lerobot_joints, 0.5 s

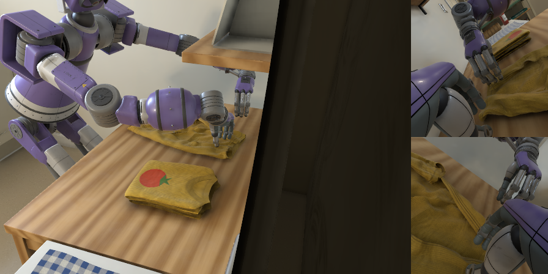R joints 101 16 -58 51 99 -75 -68, 621 -7 39, 0 15 -99, -3 99 15, 31, tips 15 24 124, 21 69 125, 4 69 125, -12 70 122. L joints 101 41 -65 60 125 -65 -74, 633 157 69, 9 -35 -93, -22 90 -36, 25, tips 15 -27 124, 21 -66 125, 4 -66 125, -13 -67 121. Torso joints 325. Base. Camera 940 -932 592, -32 81 -49, 92 39 3
{"right_j1.pos": 101.0, "right_j2.pos": 15.7, "right_j3.pos": -58.1, "right_j4.pos": 51.1, "right_j5.pos": 99.2, "right_j6.pos": -75.2, "right_j7.pos": -67.8, "right_grip.pos": 32, "right_thumb_x.pos": 14.7, "right_thumb_y.pos": 23.9, "right_thumb_z.pos": 124.3, "right_index_x.pos": 20.8, "right_index_y.pos": 69.5, "right_index_z.pos": 125.1, "right_middle_x.pos": 3.8, "right_middle_y.pos": 69.4, "right_middle_z.pos": 125.2, "right_ring_x.pos": -12.5, "right_ring_y.pos": 69.7, "right_ring_z.pos": 121.7, "left_j1.pos": 100.7, "left_j2.pos": 40.5, "left_j3.pos": -64.9, "left_j4.pos": 59.8, "left_j5.pos": 125.2, "left_j6.pos": -65.3, "left_j7.pos": -73.7, "left_grip.pos": 26, "left_thumb_x.pos": 14.9, "left_thumb_y.pos": -26.6, "left_thumb_z.pos": 123.8, "left_index_x.pos": 20.8, "left_index_y.pos": -66.4, "left_index_z.pos": 125.0, "left_middle_x.pos": 3.6, "left_middle_y.pos": -66.5, "left_middle_z.pos": 125.0, "left_ring_x.pos": -12.8, "left_ring_y.pos": -67.0, "left_ring_z.pos": 121.4, "t1.pos": 324.7, "forward.pos": 0.0, "left.pos": 0.0, "turn_left.pos": 0.0}

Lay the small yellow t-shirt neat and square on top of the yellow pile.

{"right_j1.pos": 103.9, "right_j2.pos": 13.3, "right_j3.pos": -62.0, "right_j4.pos": 50.4, "right_j5.pos": 95.0, "right_j6.pos": -77.3, "right_j7.pos": -65.0, "right_grip.pos": 32, "right_thumb_x.pos": 14.5, "right_thumb_y.pos": 23.7, "right_thumb_z.pos": 124.0, "right_index_x.pos": 20.5, "right_index_y.pos": 70.1, "right_index_z.pos": 125.0, "right_middle_x.pos": 4.0, "right_middle_y.pos": 70.1, "right_middle_z.pos": 125.3, "right_ring_x.pos": -12.4, "right_ring_y.pos": 69.7, "right_ring_z.pos": 121.9, "left_j1.pos": 103.0, "left_j2.pos": 43.1, "left_j3.pos": -67.3, "left_j4.pos": 61.9, "left_j5.pos": 126.8, "left_j6.pos": -67.0, "left_j7.pos": -73.7, "left_grip.pos": 26, "left_thumb_x.pos": 14.9, "left_thumb_y.pos": -26.7, "left_thumb_z.pos": 123.8, "left_index_x.pos": 21.0, "left_index_y.pos": -67.0, "left_index_z.pos": 125.1, "left_middle_x.pos": 3.6, "left_middle_y.pos": -66.3, "left_middle_z.pos": 125.0, "left_ring_x.pos": -12.8, "left_ring_y.pos": -67.2, "left_ring_z.pos": 121.4, "t1.pos": 324.4, "forward.pos": 0.0, "left.pos": 0.0, "turn_left.pos": 0.0}
